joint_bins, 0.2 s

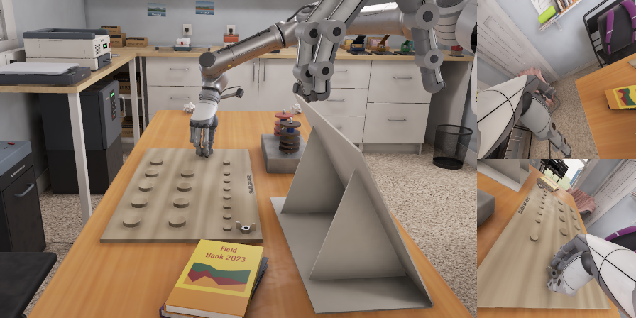R joints 52 76 -74 57 142 -57 -85, 592 -608 25, 0 0 -100, 57 82 0, 27, tips 15 29 134, 25 72 135, 7 73 135, -11 43 72. L joints 62 64 -30 120 65 -98 57, 638 283 388, 0 0 -100, -100 0 0, 104, tips 9 10 133, 25 -112 135, 6 -113 135, -11 -113 131. Torso joints 652. Base. Camera 864 626 453, -27 -90 -34, -96 28 2

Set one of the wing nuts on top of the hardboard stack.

128 127 128 126 128 127 128 66 128 128 128 128 128 128 128 128 128 128 128 128 128 128 128 128 128 128 128 255 128 128 128 128 128 128 128 128 128 128 128 128 128 128 128 128
